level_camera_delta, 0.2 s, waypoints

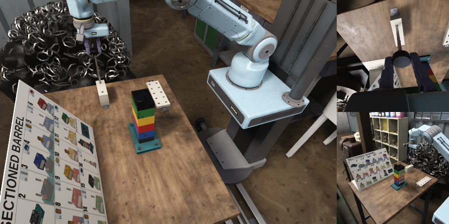R -266 445 739, 2 100 -7, 94 1 34, 29. Base. Camera 667, 5 72 70, 100 -7 0

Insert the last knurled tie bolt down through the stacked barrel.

R502455498500498500490 B500500500
